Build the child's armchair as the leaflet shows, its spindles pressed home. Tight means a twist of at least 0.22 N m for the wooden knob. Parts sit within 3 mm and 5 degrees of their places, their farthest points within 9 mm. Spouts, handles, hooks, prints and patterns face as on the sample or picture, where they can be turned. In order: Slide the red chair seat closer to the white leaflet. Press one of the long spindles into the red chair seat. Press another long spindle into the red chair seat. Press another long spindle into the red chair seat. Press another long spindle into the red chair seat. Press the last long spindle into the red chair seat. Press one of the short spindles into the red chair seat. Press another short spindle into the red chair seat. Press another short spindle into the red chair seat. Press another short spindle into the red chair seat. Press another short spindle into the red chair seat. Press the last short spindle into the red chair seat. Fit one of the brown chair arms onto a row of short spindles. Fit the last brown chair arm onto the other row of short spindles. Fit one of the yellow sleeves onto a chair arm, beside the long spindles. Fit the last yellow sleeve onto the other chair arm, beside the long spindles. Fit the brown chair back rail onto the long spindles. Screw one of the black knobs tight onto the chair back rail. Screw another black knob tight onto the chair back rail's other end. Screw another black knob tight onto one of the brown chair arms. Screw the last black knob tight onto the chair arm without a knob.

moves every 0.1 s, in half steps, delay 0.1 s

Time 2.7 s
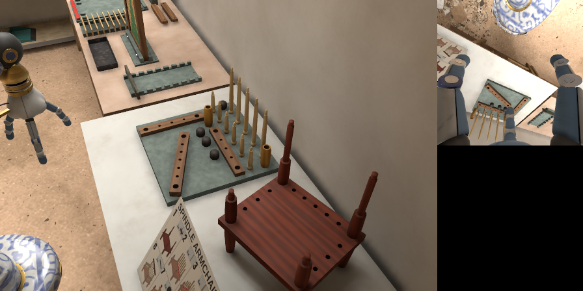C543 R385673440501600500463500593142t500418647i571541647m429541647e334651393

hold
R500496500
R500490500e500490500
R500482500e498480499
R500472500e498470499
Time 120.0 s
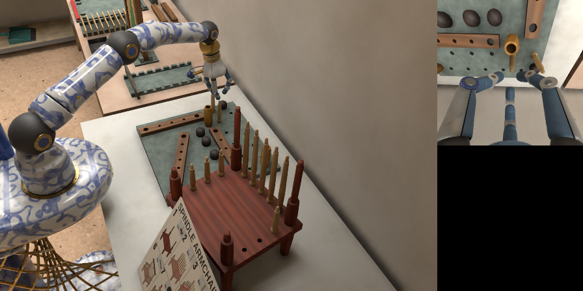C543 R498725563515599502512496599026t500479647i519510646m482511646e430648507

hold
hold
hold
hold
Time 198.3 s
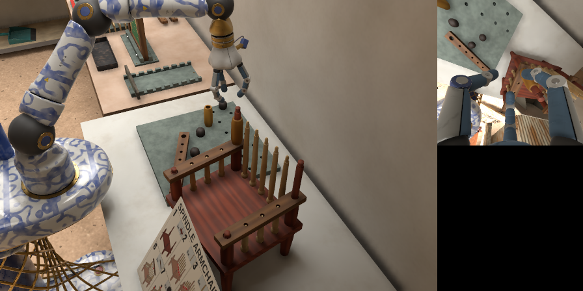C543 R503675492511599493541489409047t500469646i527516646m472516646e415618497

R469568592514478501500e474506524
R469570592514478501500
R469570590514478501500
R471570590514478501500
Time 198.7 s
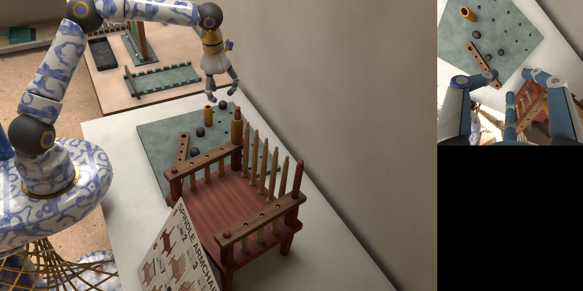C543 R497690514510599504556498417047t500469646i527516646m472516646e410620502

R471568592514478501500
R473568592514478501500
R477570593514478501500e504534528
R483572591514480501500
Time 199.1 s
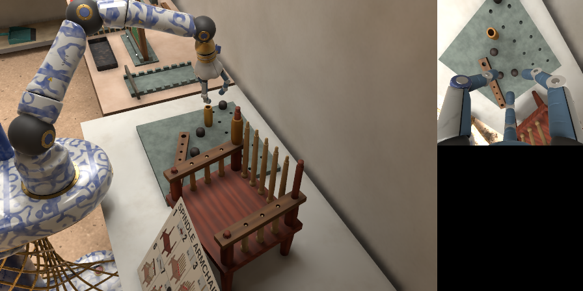C543 R491706535507599515569506428047t500469646i527516646m472516646e410626508

R487572589514480501500
R490570576512484501500
R494564558508488501500
R497550536506492498500
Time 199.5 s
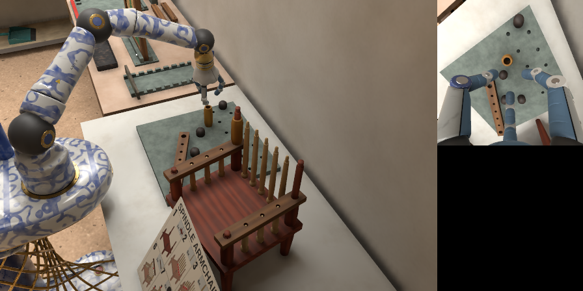C543 R488723555503597524579512439047t500469646i527516646m472516646e414636513

R499534516
R500518504
R500510500502500500500
hold
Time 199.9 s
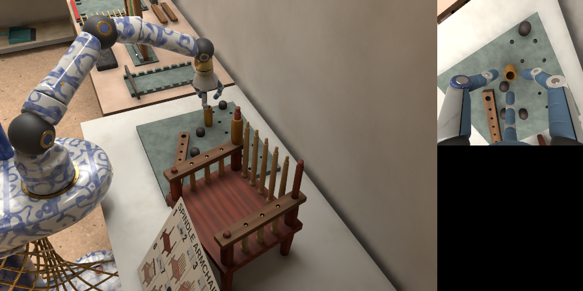C543 R487728557504597525579513441047t500469646i527516646m472516646e415638513

hold
hold
R502510502
R504522502
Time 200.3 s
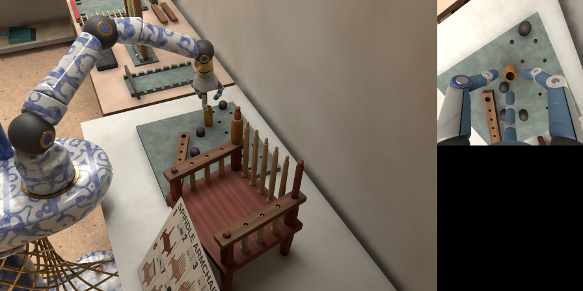C543 R487729557504596526580513441047t500469646i527516646m472516646e415639513

R502534502
R500544502t500501500i498499500m502499500e505528510
R500552500t500503500i496498500m504498500
R500552500
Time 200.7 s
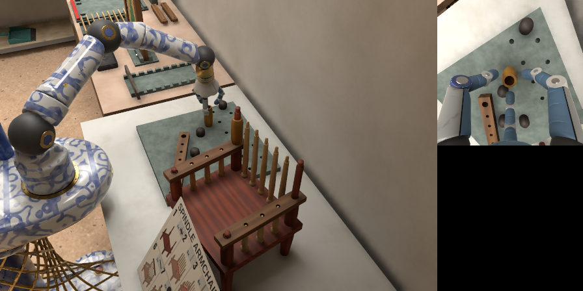C543 R488738558503597526579513441045t500469646i526515646m473516646e417645515

R500546498t500503500i496498500m504498500
R500536498t500503500i496498500m504498500
R500522500t500503500m504498500
R500508500t500503500i496498500m504498500
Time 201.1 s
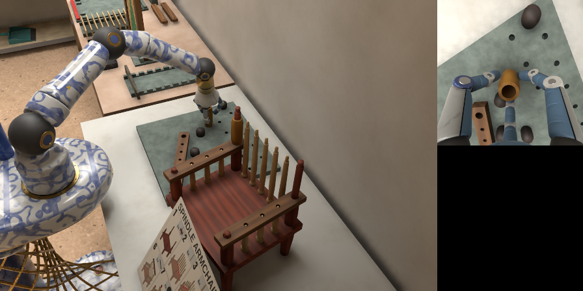C543 R488747558503597526579513441036t500473646i522513646m478513646e419649516

Rt500503500m504497500
Rt500503500i496498500
Rt500499500i496498500m499500500
Rt500503499i495497498m505497498
Rt500508497i491494495m511494495
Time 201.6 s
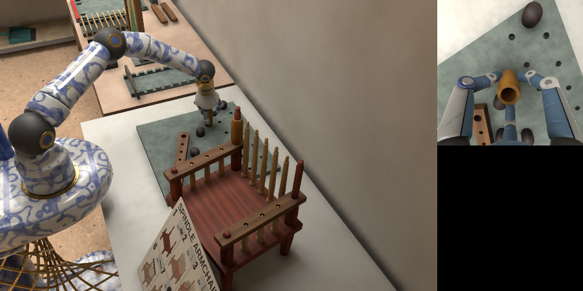C543 R488748558504597526580513441030t500475646i518511647m480512647e419649516

Ri492495495m512494495
Ri492496496
R500494500m510494495
R500484498
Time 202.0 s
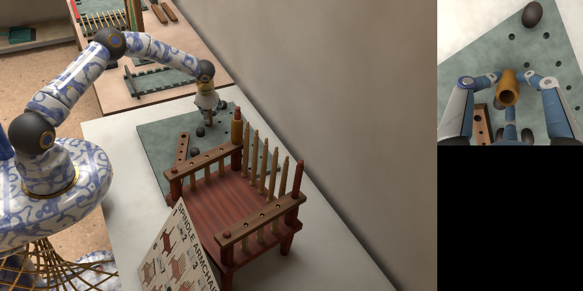C543 R488747558504597526580513441027t500476646i518510646m482511646e419649516

R502466494500502500500
R505450486500506500500
R514436467498512502500
R524426448498518502500e493456483
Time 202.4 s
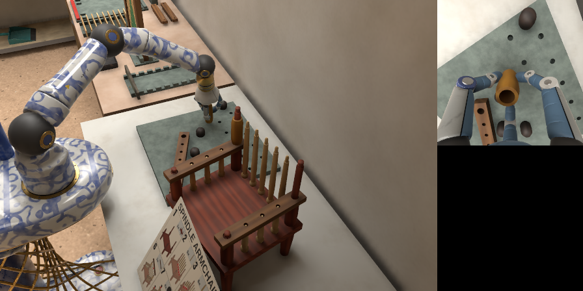C543 R489739555504597526578513438027t500476646i518509646m482511646e417642514

R531422432500522500500t500508497i490496496m511492495e493452479
R534420424498526500500t500509497i489495495m512492494
R534418420498528502500t500511496i487494494m514491493
R536418418498528502500
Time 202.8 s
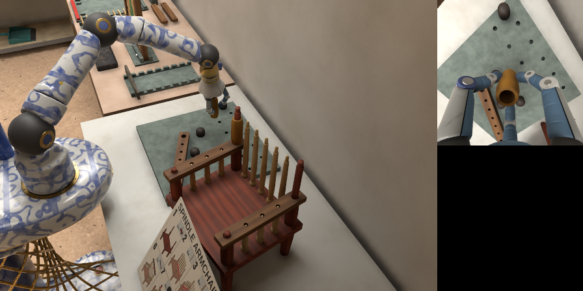C543 R497719537509597524563513423027t500477646i517510645m482511646e416631508

R536418418498528502500t500510496i488494494
R536420420498530502500
R536420420498530502500e506478474
R536418420498530502500
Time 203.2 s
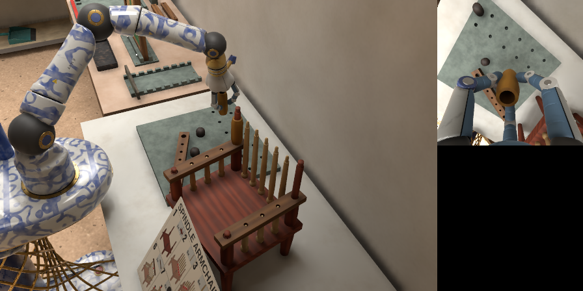C543 R504703521512597521546513412026t500477646i517510645m482511646e417623501

R536420420498532502500
R536420420498532502500
R536420418498532502500
R536418420498534502500
